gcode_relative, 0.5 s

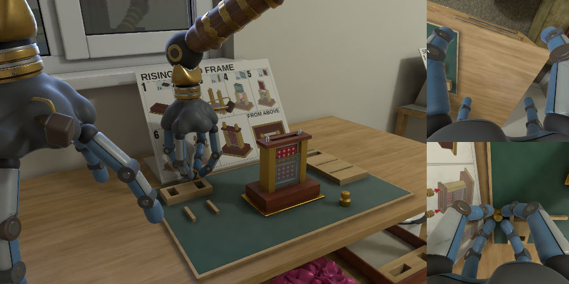R 797 -157 791, 0 0 -100, -63 77 0, 26, tips 0 -24 178, 23 0 177, 0 22 177, -21 0 177. L 547 144 906, 1 -10 -99, -83 56 -7, 195, tips 0 110 179, 110 0 179, 0 -110 179, -110 0 179. Base. Camera 154 155 1127, 81 -47 -35, -52 -85 -5

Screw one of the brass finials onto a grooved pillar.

T1 G91 G1 X-0.2 Y-1.1 Z0.5 A0.0 B0.0 C0.0 S30.4
T1 M100 (thumb) 0.0 0.0 0.3
T1 M100 (index) 0.8 -0.1 1.2
T1 M100 (middle) -0.6 0.8 1.0
T1 M100 (ring) -1.4 0.0 1.0
